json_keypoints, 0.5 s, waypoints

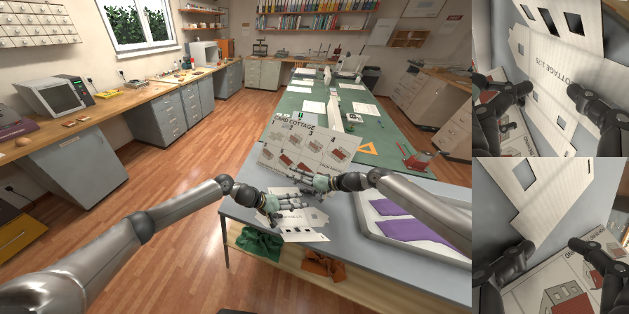R 660 -254 893, 39 62 -68, 18 67 72, 37, tips 0 -27 144, 23 103 129, 0 28 146, -23 103 129. L 511 -162 897, 15 -75 -64, -12 63 -77, 38, tips 0 28 144, 23 -101 130, 0 -28 146, -23 -101 130. Base. Camera 137 7 1499, 76 8 -64, 10 -100 0
{"right": {"points": [613.7, -328.8, 974.6, 655.2, -272.8, 872.8, 665.5, -234.9, 913.7], "thumb": [0.0, -26.6, 143.9], "index": [23.0, 102.6, 129.0], "middle": [0.0, 27.8, 146.5], "ring": [-23.0, 102.5, 129.0]}, "left": {"points": [492.2, -71.5, 973.7, 507.1, -143.4, 874.5, 514.0, -179.9, 919.0], "thumb": [0.0, 28.2, 144.5], "index": [23.0, -101.3, 130.4], "middle": [0.0, -27.5, 146.4], "ring": [-23.0, -101.3, 130.4]}, "base": [0.0, 0.0, 0.000]}

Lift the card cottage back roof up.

{"right": {"points": [619.8, -342.3, 969.5, 655.3, -267.6, 877.2, 668.9, -235.8, 929.3], "thumb": [0.0, -32.0, 145.7], "index": [23.0, 102.2, 129.5], "middle": [0.0, 28.0, 146.9], "ring": [-23.0, 102.2, 129.5]}, "left": {"points": [493.3, -71.9, 965.3, 506.2, -138.8, 859.7, 514.8, -185.8, 916.8], "thumb": [0.0, 44.5, 146.9], "index": [23.0, -103.3, 129.2], "middle": [0.0, -28.1, 146.7], "ring": [-23.0, -103.3, 129.2]}, "base": [0.8, -0.2, 0.001]}
